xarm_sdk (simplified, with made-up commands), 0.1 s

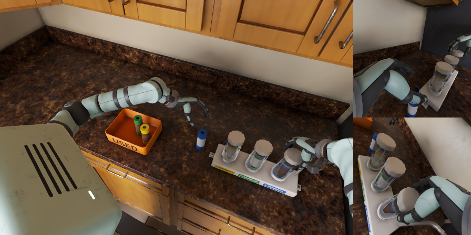R 554 -402 176, -2 0 -100, 81 59 -1, 59, tips 12 4 104, 18 76 105, 3 76 106. L 552 -67 186, -28 -71 -65, -93 37 0, 56, tips 13 -5 105, 18 -74 105, 4 -73 105. Base. Camera 78 -210 777, 57 29 -77, 46 -89 1
right.set_servo_cartesian([554.3, -402.0, 176.3, -179.2, -0.6, 126.3])
right.set_gripper_position(623)
right.move_thumb(11.6, 3.9, 104.4)
right.move_index(18.3, 75.7, 105.4)
right.move_middle(2.7, 75.5, 105.7)
left.set_servo_cartesian([551.8, -67.4, 185.7, 180.0, -49.8, -111.5])
left.set_gripper_position(588)
left.move_thumb(13.1, -5.1, 104.7)
left.move_index(17.9, -73.6, 105.5)
left.move_middle(3.6, -73.3, 105.2)
base.move(0.0, 0.0, 0.0)

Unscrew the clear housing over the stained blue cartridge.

right.set_servo_cartesian([555.2, -401.0, 177.2, -179.6, -0.6, 97.4])
right.set_gripper_position(688)
right.move_thumb(12.4, 0.4, 104.4)
right.move_index(18.3, 78.7, 105.4)
right.move_middle(2.8, 77.8, 105.7)
left.set_servo_cartesian([551.8, -66.8, 185.6, 180.0, -49.7, -111.6])
left.set_gripper_position(590)
left.move_thumb(13.1, -5.2, 104.7)
left.move_index(17.9, -73.8, 105.5)
left.move_middle(3.7, -73.5, 105.3)
base.move(0.1, 0.0, 0.0)
